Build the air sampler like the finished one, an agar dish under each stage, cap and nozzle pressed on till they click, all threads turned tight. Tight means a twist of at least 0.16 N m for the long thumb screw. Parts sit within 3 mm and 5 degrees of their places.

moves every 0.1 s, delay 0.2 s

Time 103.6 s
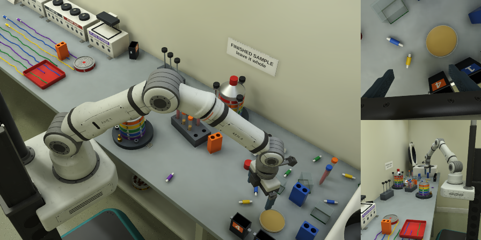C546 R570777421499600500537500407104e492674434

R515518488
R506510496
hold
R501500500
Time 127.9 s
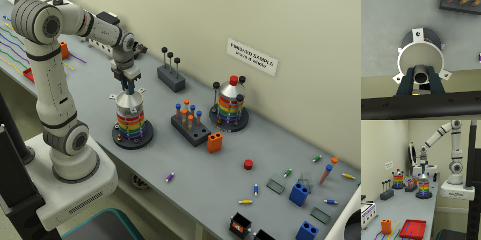C546 R448741518500600500576500435026e410625455

R498509496499501500500
R498513496
R499514499
R500513500
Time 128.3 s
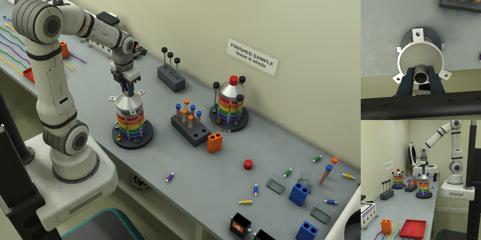C546 R448744517500600500576500434026e411625456

R500509500
R500506500
R500506500
R500504500
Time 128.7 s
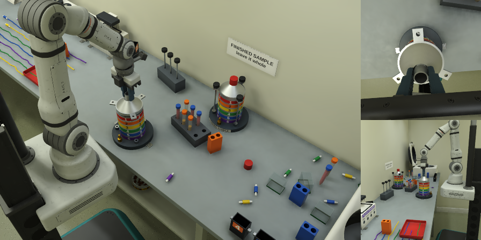C546 R448749517500600500576500434026e413625460

hold
hold
R500501500501500500514
hold
hold
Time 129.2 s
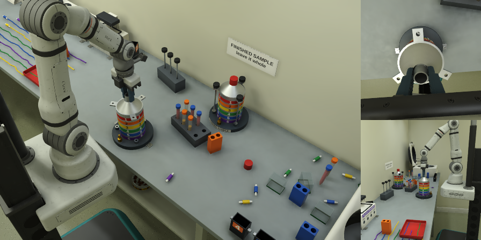C546 R448750517500600499576500434026e413625460

hold
R500496500
R500490499
R500483500
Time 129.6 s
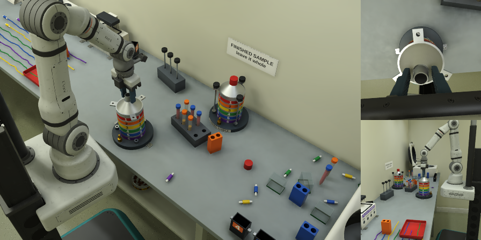C546 R448750517500600500576500434040e413625460

R500478501
R503475506
R509473514
R515478524
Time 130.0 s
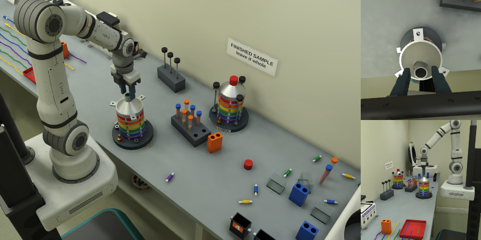C546 R448743517500600500575500434040e410625455

R520490531
R518503530
R513511521
R506511510500500500500
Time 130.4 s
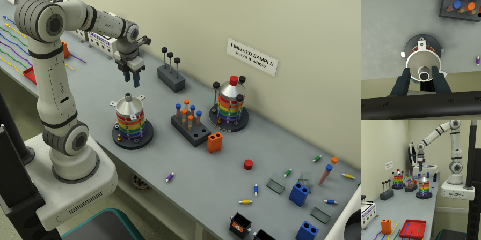C546 R454736527500600500575500434040e414626462

R502506503
hold
hold
hold
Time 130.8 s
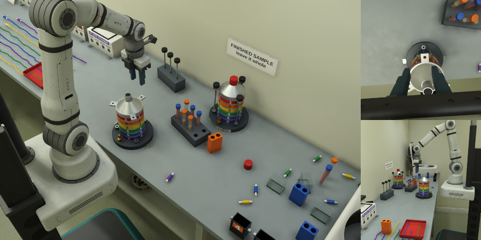C546 R457739531500600500575500434040e417626466

B497500504
B489500515
B480499528
B479500534
B487501527
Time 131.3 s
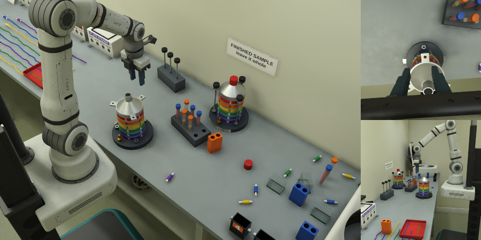C546 R454740530500600500576500435040e413626464

hold
hold
hold
hold
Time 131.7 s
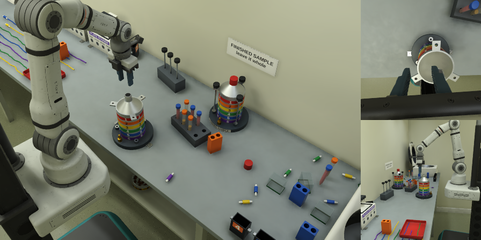C546 R445740530500600500579500439040e410626463

hold
hold
hold
hold
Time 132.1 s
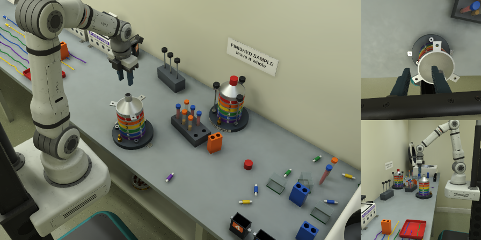C546 R445739530500600500579500439040e410626463

R503493503500499500505 B500500500
R508486509500496500500
R517484522500492500500
R526487534500487500500
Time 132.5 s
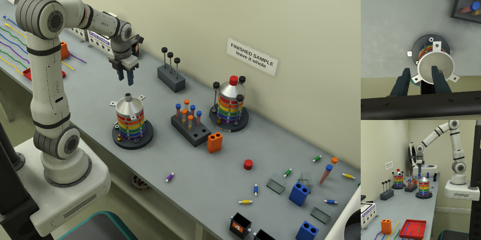C546 R446738531500600500580500440041e410626463

R536493545500483500500
R540498549500481500500
R542503551500481500500
R542506552500480499500
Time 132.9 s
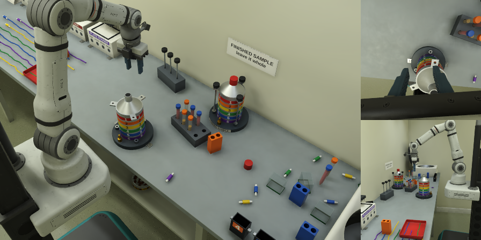C546 R458733546500600500590500457045e418631477

R542509552501480499500
R541512552501480499500
R541515551501481500500
R540519550500481500500
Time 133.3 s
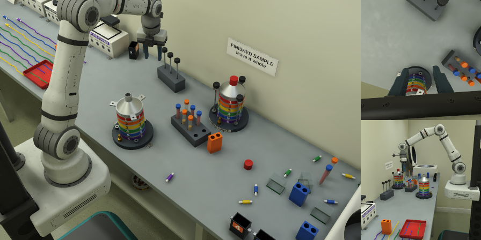C546 R474736567500600500599500484045e431643496

R536522545500483499500
R530525538501486499500
R519523525501490499500
R511519513501495500500
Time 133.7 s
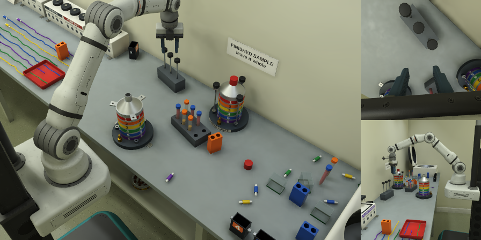C546 R490744586500600499600500509045e443662512

R504510505501498500500
hold
hold
hold
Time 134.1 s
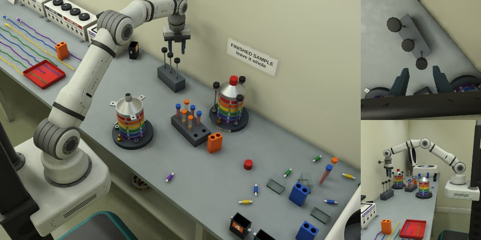C546 R494751591499600500599501516045e445668516

hold
R500508500
R501516499
R501522499
R501520500
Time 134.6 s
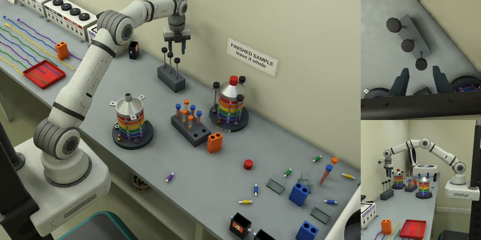C546 R494753591500600500599500516045e446669516

R500517500
R500513500500500499460
R500507499500500499460
R500502500500500500460
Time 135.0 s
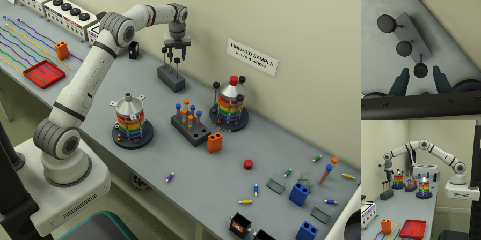C546 R494760591500600500599500516045e447671517

R500499500500500500467
hold
R499500500500500500500
R499498500
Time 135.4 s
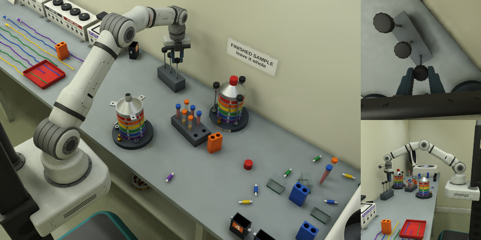C546 R495762591500600500599500516025e447671517

R500491500
R500481500
R500468499
R499459498
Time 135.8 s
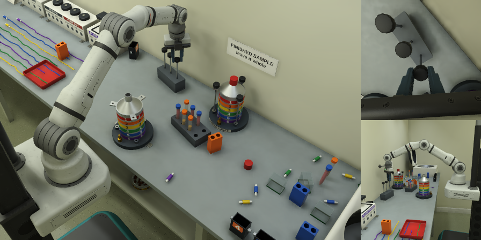C546 R494758591500600500599500516025e446670517

R497457495500498500500
R494459490500495500500
R486460477500490500500
R479459464500484500500
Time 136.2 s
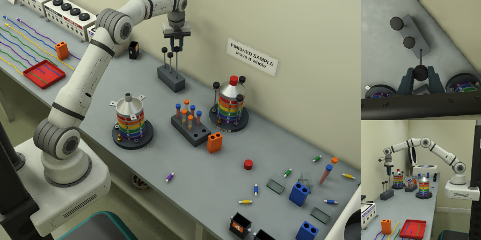C546 R493742589500600500598500519025e444663513

R473459454500480500500
R471462449499478500500
R470466448499477500500
R469469446499476500500
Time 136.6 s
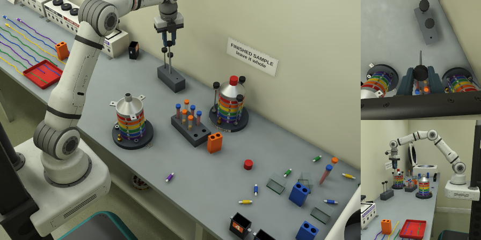C546 R484726573500600501590499543025e434645496

R468471445499476500500
R468474444499475500500
R468478444499475501500
R468483446499476501500
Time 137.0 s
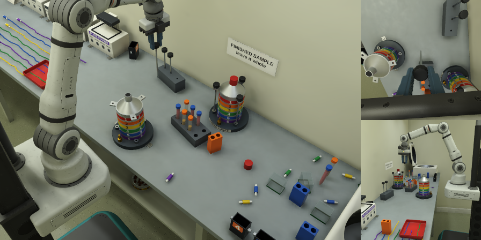C546 R471714550501600500570499571025e420631475

R473493454499479500500
R479503465500484500500
R489512480500490500500
R496516492
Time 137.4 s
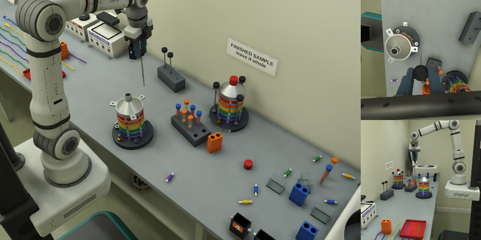C546 R460710531501600500547499588025e409626458

R500512499
R500505500
hold
hold
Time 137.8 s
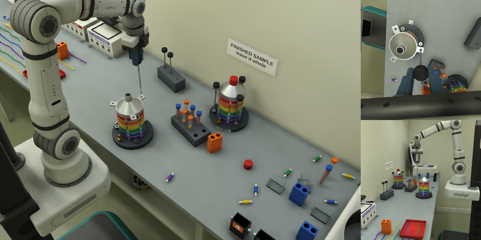C546 R459715529500600500543500590025e408625457

R500505500
R501510500
R501513500
R501512500
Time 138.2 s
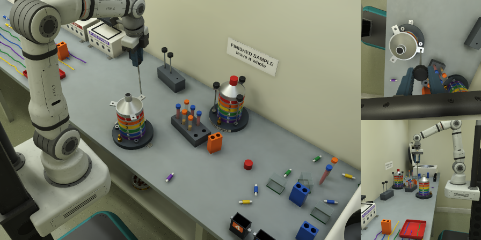C546 R459717529500600500544500590025e408626457

R500511500
R500510500
R500511500
R500515500
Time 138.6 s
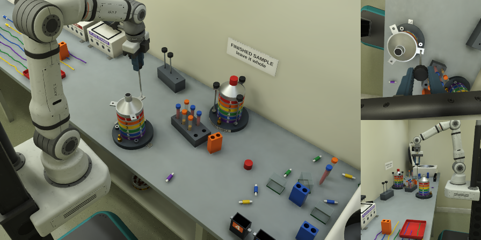C546 R459722529500600500544500590025e410626459

R500524500
R500532500
R500537500
R500537500
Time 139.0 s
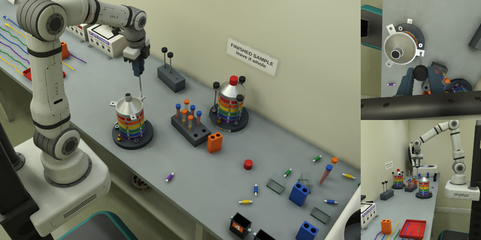C546 R459731529500600500544500590025e412627462

R500537500
R500535500
R500528500
R500520499
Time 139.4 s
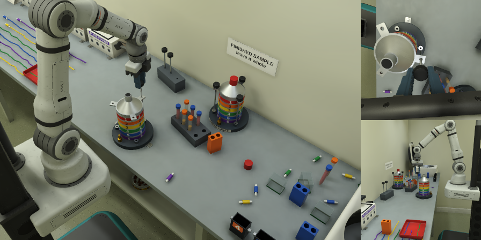C546 R459746529500600500543500590025e417629470

R500510499
hold
hold
hold
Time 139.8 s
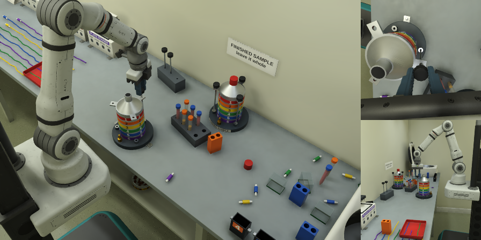C546 R459752529500600500543500590025e419630472

R500503500
R499506500
R499509500
R499509500
R500508500
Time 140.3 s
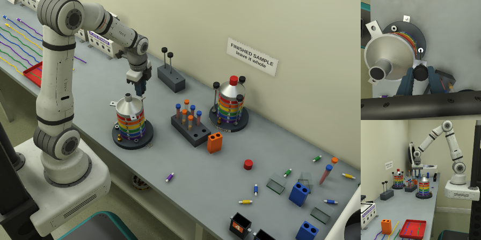C546 R459753529500600500543500590025e420630473

R500507500
hold
hold
R500502499499524500500
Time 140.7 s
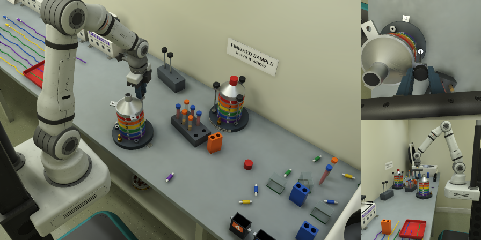C546 R459756529500600500543499590025e421631475

R500502499499547500500
R500502499500559500500
R500502499500560501500
R499502499500561501500
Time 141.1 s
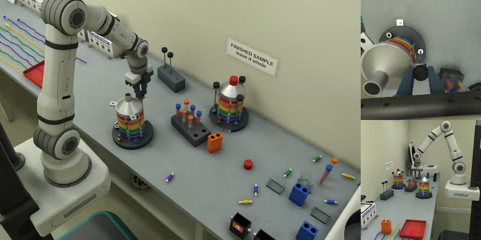C546 R459756529501600500576500565025e421631475

R499502499500561501500
R500502500500561501500
R500502500500561501500
R500502500500561501500
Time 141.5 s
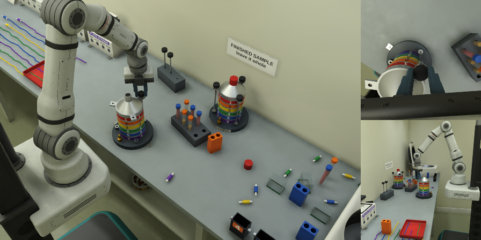C546 R459756529501600500599499487025e421631475

R500502500500561501500
R500502500500561501500
R500501500500561501500
R500501500501561501500
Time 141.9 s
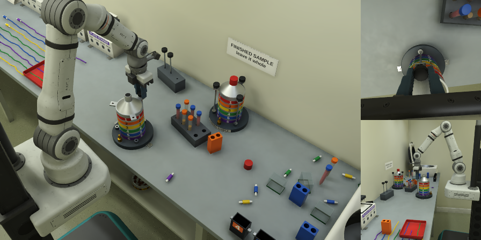C546 R459756529501600499555499417025e421631476

R500501500501561500500
R500501500501561500500
R500501500501561500500
R500501500501561500500
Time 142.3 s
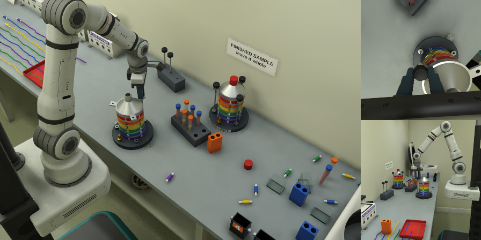C546 R458756529500600499474499403025e421631476

R500501500501561500500
R500501499500561500500
R500501499500561500500
R500501499500561500500
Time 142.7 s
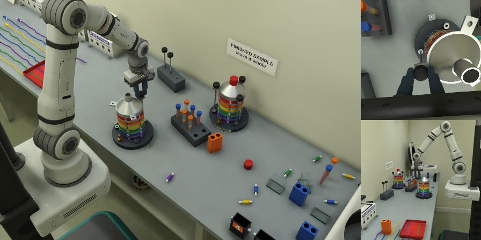C546 R459756529500600500410499456025e421631476

R500501499500557500500
R500501499500537500500
R500501499500516500500
hold
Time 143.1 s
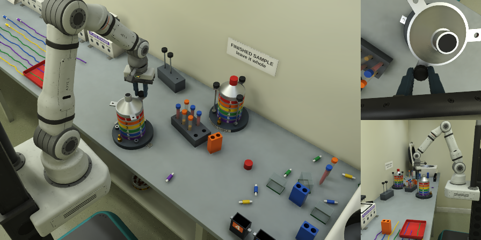C546 R459756529500600500406500533025e421631475

hold
R500501499500500500510
R500501499500500500509
hold
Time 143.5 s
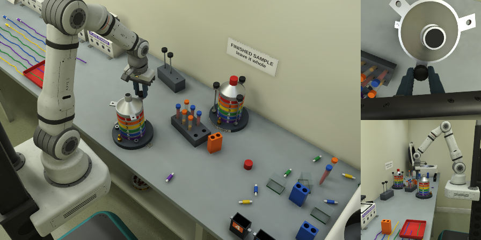C546 R459756529500600500408500539025e421631475

hold
R500499500500496500500
R500497500500477500500
R500496500500455500500
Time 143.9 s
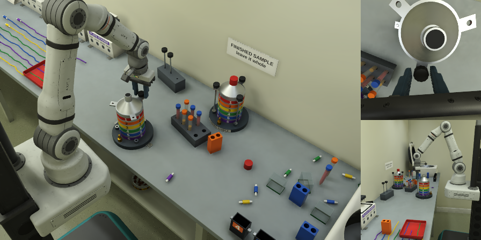C546 R459757529500600500408500539034e421631476

R499497500500443500500
R499499500500441500500
R500500500500441500500
R500500500500441500500
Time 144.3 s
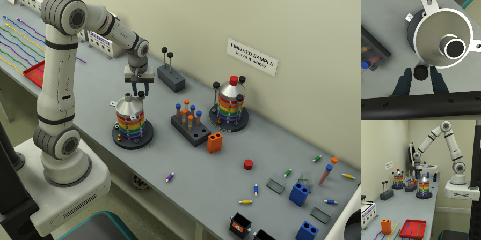C546 R459755529500600500402499478034e421631475

R500500500500441500500
R500500500500440500500
R500500499500440500500
R500500499500441500500
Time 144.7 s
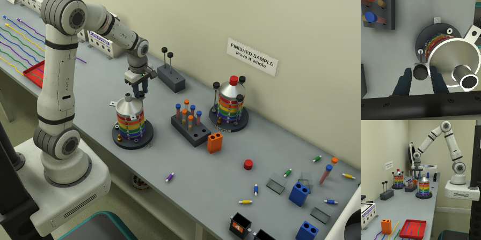C546 R459756529500600499450499413034e421631475

R500500500500441500500
R500500500500441500500
R500500500500440500500
R500500500500440500500
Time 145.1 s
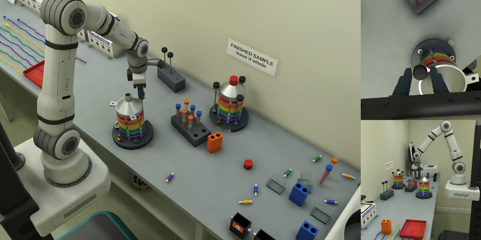C546 R459756529500600499531499405034e421631475

R500500500500441500500
R500500500500441500500
R500500500500441500500
R500499500500440500500
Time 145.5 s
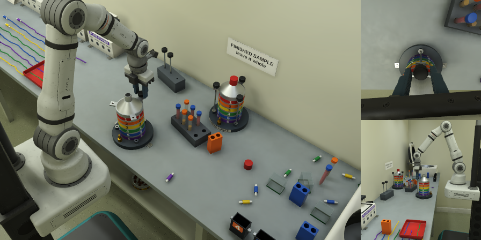C546 R459756529500600499592500460034e421631475

R500499500500440500500
R500500500500441499500
R500500500500441499500
R500500500500441500500
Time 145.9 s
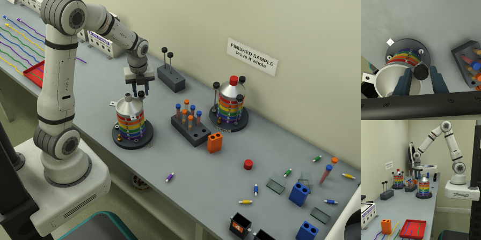C546 R459755529500600500591500541034e421631475

R500500500500441500500
R500500500500441500500
R500500500500440500500
R500499500500440500500
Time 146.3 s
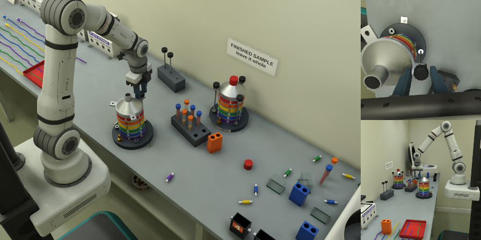C546 R459756529500600500531500595034e421631475

R500500500500440500500
R500500500500445500484
R500500500500464500500
hold
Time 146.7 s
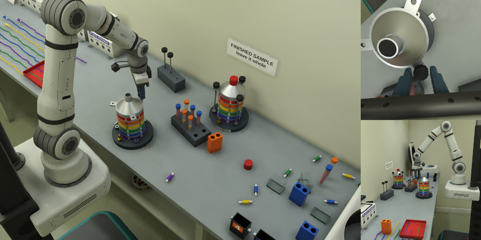C546 R459756529500600500450500586034e421631475

hold
R500500500500504500500
R500500500500523500500
R500500500500544500490
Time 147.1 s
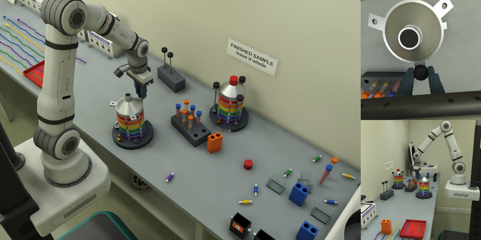C546 R459756529500600500432500574025e421631475

R500500500500557500500
R500500500500559500500
R500500499500559500500
R500500499500559500500
